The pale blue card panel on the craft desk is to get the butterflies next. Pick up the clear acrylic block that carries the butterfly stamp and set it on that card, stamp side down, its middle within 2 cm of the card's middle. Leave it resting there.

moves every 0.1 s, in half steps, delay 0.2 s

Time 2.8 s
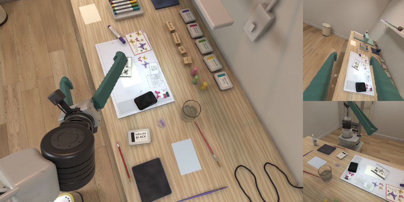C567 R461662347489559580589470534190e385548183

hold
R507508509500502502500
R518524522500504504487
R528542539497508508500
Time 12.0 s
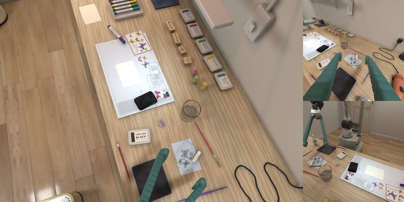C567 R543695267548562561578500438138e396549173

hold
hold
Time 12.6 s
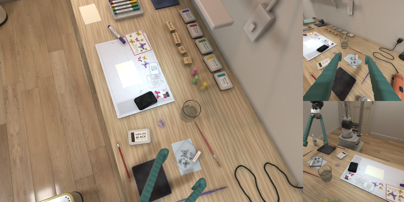C567 R543695267548563561579500438138e396549173

hold
hold
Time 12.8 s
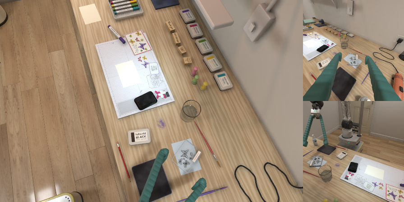C567 R543695267548563561579500438138e396549173

hold
hold
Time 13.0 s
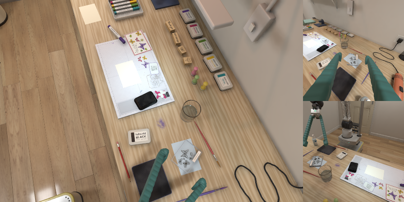C567 R543695267548563561579500438138e396549173

done
